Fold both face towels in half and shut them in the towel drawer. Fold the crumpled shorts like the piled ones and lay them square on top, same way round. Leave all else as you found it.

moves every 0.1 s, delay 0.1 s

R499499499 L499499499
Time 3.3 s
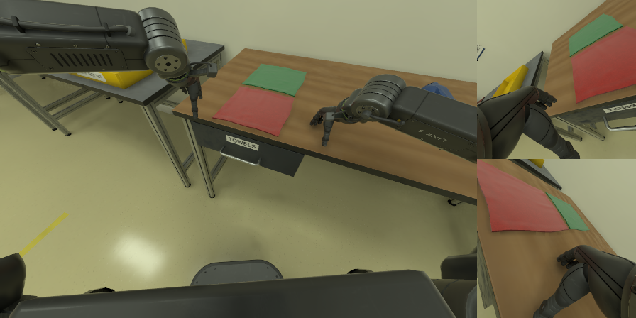C551 R568591347500600500494500600081t513490603i518589604m503590605r489590602l476588586e624552271 L473569352500600500506500400081t513510603i518411604m503410605r489410602l476412586e410516286 E497551

E490498
E466492
E432484
E399476
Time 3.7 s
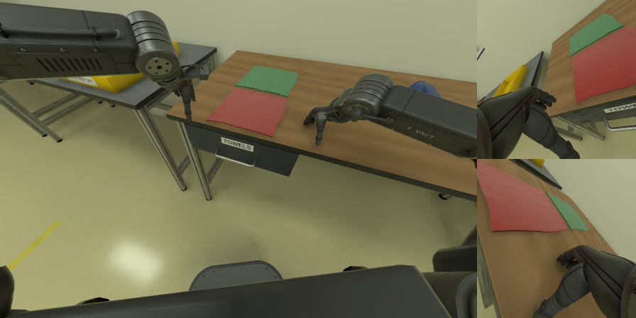C550 R560591351500600500487500599081t513490603i518589604m503590605r489590602l476588586e621552279 L464569349500600500513500401081t513510603i518411604m503410605r489410602l476412586e407516280 E493551

R500499499 E376471
L500500499 E369469
E379471
E404477
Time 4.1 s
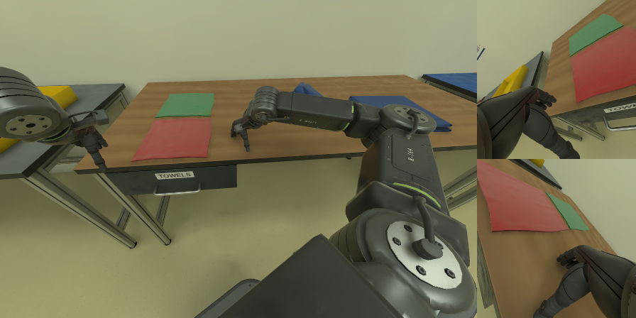C544 R495594363500600500442500581081t513490603i518589604m503590605r489590602l476588586e583555328 L412571316500600500558500419081t513510603i518411604m503410605r489410602l476412586e395518227 E464544

E440486
hold
hold
hold
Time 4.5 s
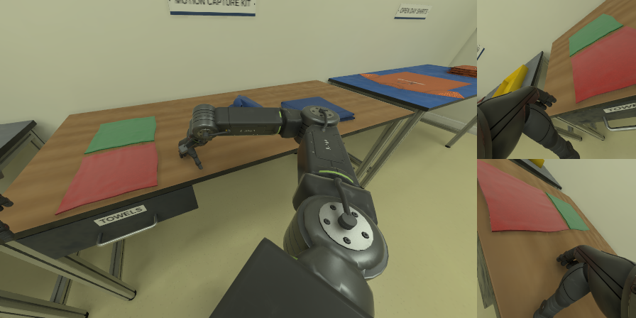C540 R460595356500600500422500563081t513490603i518589604m503590605r489590602l476588586e554556346 L392573288500600500578500437081t513510603i518411604m503410605r489410602l476412586e399520198 E449540

hold
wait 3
R500495499e499496500 L500495499e500496501
R500488499e499489500 L500488499e500489501
R500478499e499480500 L501478499e500481500
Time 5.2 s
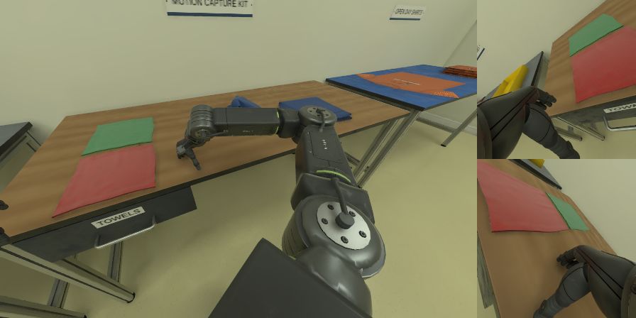C540 R459595356500600500422500562081t513490603i518589604m503590605r489590602l476588586e554556346 L392573288500600500578500438081t513510603i518411604m503410605r489410602l476412586e399520197 E448540

R500470499e499475500 L501470498e500475500
R501466499e499472500 L501467498e500472500
R501467499e499471500 L500468498e500471500
R501469499e499471500 L500470499e500472501
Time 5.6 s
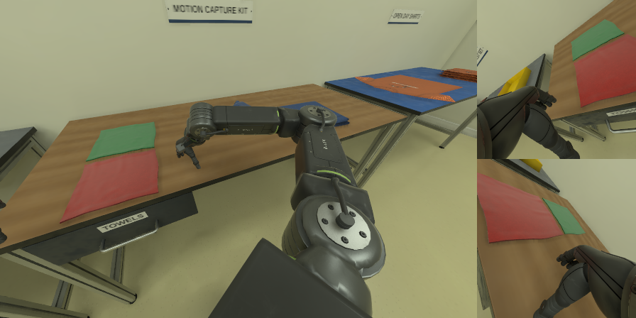C540 R459593356500600500422500562081t513490603i518589604m503590605r489590602l476588586e553557346 L392571288500600500578500438081t513510603i518411604m503410605r489410602l476412586e400521197 E448540

R500473499e499472500 L500472499e500473501
R500473499e498473500 L500473499e500474501
R500474499e499474500 L501474499e500475501
R500475499e499476500 L501476499e499476501
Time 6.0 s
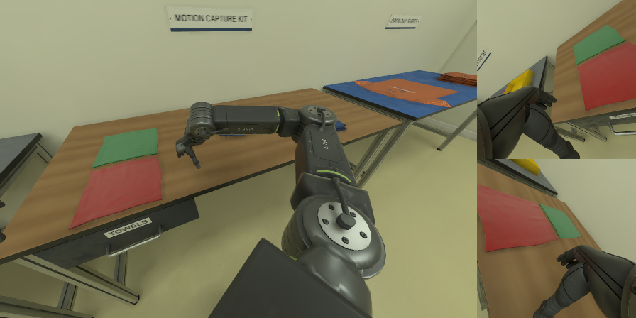C540 R459593356500600500422500562081t513490603i518589604m503590605r489590602l476588586e553557346 L392571288500600500578500438081t513510603i518411604m503410605r489410602l476412586e400520197 E448540

R500481498e499477500 L501481499e498477501
hold
L500495498
R501498499
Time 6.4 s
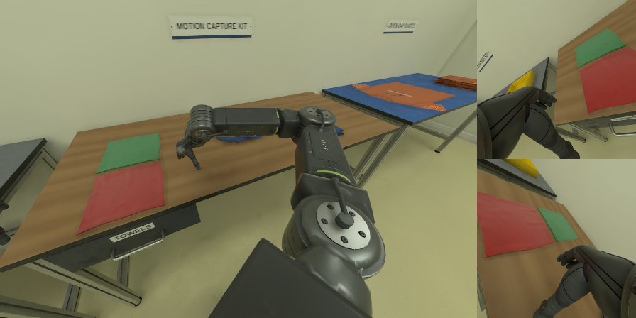C540 R459595356500600500422500562081t513490603i518589604m503590605r489590602l476588586e553557346 L392573288500600500578500438081t513510603i518411604m503410605r489410602l476412586e399520198 E448540

hold
hold
hold
hold
B499503496
